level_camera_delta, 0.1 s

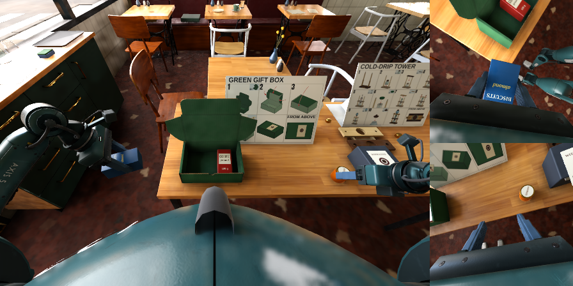R 406 443 242, -7 88 48, 100 9 -3, 67. L -266 423 285, 39 91 13, 35 -1 -94, 53. Base. Head 0 50. Camera 618, 0 77 64, 100 0 0

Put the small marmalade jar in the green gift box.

R521490487501499493500 L500500500500500500490 B500500500
